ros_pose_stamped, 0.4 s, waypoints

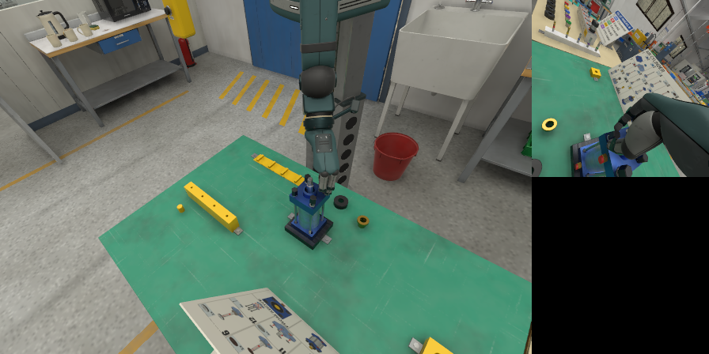R 319 505 183, 0 0 -100, 48 88 0, 9, tips 14 30 125, 17 62 126, 6 45 71. Base. Camera 581 817 645, -24 -65 -72, -89 45 -11
pose: {position: {x: 0.3195, y: 0.5047, z: 0.1829}, orientation: {x: -0.250, y: -0.968, z: 0.001, w: 0.001}}
gripper: {position: 0.0086}
thumb: {thumb_x: 0.0142, thumb_y: 0.0300, thumb_z: 0.1246}
index: {index_x: 0.0171, index_y: 0.0625, index_z: 0.1256}
middle: {middle_x: 0.0061, middle_y: 0.0448, middle_z: 0.0712}
base: {forward: 0.0000, left: 0.0000, turn_left: 0.000}

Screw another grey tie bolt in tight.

pose: {position: {x: 0.3195, y: 0.5049, z: 0.1833}, orientation: {x: -0.250, y: -0.968, z: 0.001, w: 0.001}}
gripper: {position: 0.0000}
thumb: {thumb_x: 0.0059, thumb_y: 0.0402, thumb_z: 0.1238}
index: {index_x: 0.0253, index_y: 0.0524, index_z: 0.1243}
middle: {middle_x: 0.0061, middle_y: 0.0446, middle_z: 0.0711}
